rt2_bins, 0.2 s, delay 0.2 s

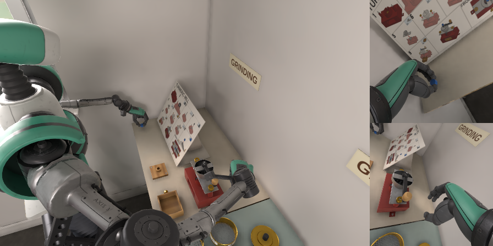R 510 -340 219, 12 12 -99, 69 70 17, 38, tips 15 20 124, 23 73 126, 6 73 125, -10 40 66, -21 39 60. L 435 370 40, 2 -1 -100, -97 25 -2, 13, tips 16 -34 124, 24 -61 125, 7 -62 125, -10 -40 60, -21 -40 54. Base. Camera 95 -657 906, 42 65 -64, 83 -55 -2

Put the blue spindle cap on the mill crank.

0 128 128 128 128 128 128 155 128 128 128 128 128 128 128 128 128 128 128 128 128 128 128 129 122 130 128 128 128 255 128 128 128 128 128 128 128 128 128 128 128 128 128 128 128 128 128 128
